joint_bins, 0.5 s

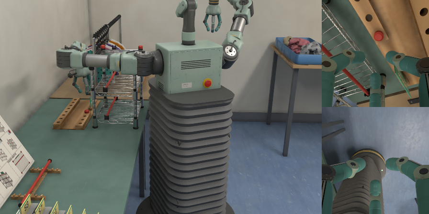R joints 136 41 -123 64 -109 133 -66, 520 -379 453, 0 0 -100, -82 -57 0, 36, tips 0 -26 147, 22 13 147, -23 13 147. L joints 96 67 -99 93 -114 102 61, 474 426 162, -1 -10 -100, 39 92 -10, 36, tips 0 26 147, 22 -13 146, -22 -13 146. Torso joints 277. Base. Camera -1642 746 850, 88 -32 -35, -34 -94 0

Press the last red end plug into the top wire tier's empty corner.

128 128 128 128 128 128 128 65 128 128 128 128 128 128 128 128 128 100 124 130 122 130 98 138 64 128 128 128 128 128 128 128 128 128 128 128 128 128
